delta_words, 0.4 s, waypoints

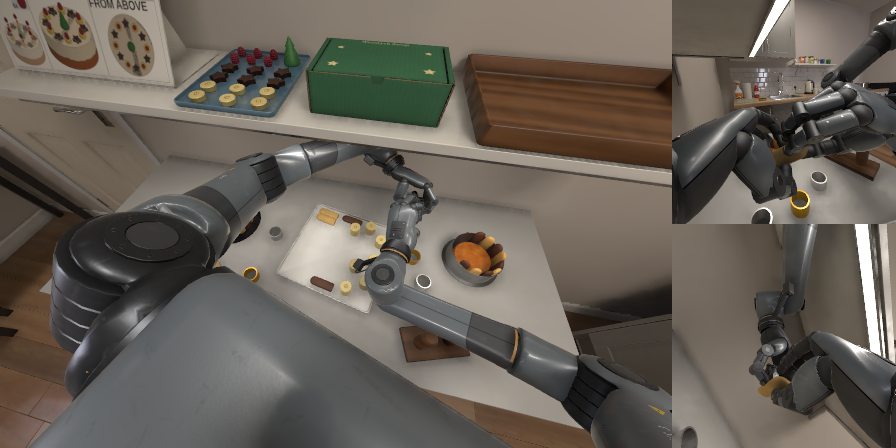R 196 467 348, 63 50 59, -8 -71 70, 21, tips 17 29 123, 25 67 124, 6 66 125, -13 40 65. L 217 490 362, 8 71 -69, -88 37 28, 12, tips 17 -26 108, 26 -65 109, 6 -43 70, -13 -40 62. Base. Head 30 56. Camera 659, 0 83 56, 100 0 0

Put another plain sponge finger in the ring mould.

R right 1 tipaway 0 close 4t500503499i500498500m500498499r500500500 L left 1 near 1 tipaway 0 close 2t500500500i499501500m500500500r500500500 B500500500
